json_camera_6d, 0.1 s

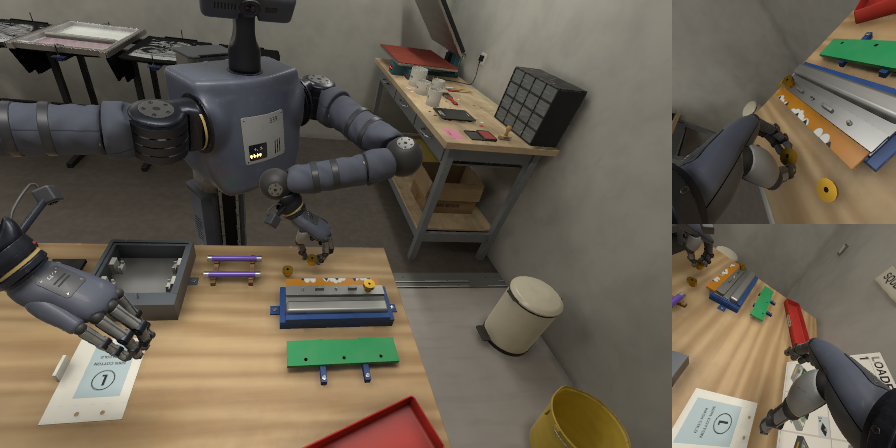R -338 157 499, -13 78 61, 99 16 1, 96, tips 15 -12 123, 21 106 124, 4 106 125, -13 107 122, -28 104 102. L -63 86 882, -13 78 61, -99 -16 -1, 20, tips 15 -30 124, 24 -65 126, 7 -64 124, -11 -43 56, -22 -42 51. Base. Camera 670, 13 -78 -61
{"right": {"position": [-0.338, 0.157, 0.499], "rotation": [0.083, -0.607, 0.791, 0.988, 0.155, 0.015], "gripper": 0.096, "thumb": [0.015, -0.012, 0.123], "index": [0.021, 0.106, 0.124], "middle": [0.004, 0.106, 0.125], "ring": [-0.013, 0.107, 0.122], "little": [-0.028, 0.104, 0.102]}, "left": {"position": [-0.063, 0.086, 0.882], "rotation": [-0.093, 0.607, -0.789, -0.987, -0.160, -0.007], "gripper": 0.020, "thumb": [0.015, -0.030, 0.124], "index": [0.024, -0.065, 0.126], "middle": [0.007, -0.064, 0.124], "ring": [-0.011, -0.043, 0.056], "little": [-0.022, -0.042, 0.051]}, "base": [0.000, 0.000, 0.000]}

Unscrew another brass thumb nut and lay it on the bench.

{"right": {"position": [-0.338, 0.157, 0.499], "rotation": [0.084, -0.606, 0.791, 0.988, 0.155, 0.015], "gripper": 0.096, "thumb": [0.015, -0.012, 0.123], "index": [0.021, 0.106, 0.124], "middle": [0.004, 0.106, 0.125], "ring": [-0.013, 0.107, 0.122], "little": [-0.028, 0.104, 0.102]}, "left": {"position": [-0.067, 0.104, 0.898], "rotation": [-0.247, 0.573, -0.782, -0.960, -0.253, 0.118], "gripper": 0.005, "thumb": [0.016, -0.038, 0.122], "index": [0.022, -0.058, 0.124], "middle": [0.007, -0.062, 0.124], "ring": [-0.010, -0.043, 0.056], "little": [-0.022, -0.042, 0.051]}, "base": [0.000, 0.000, 0.000]}
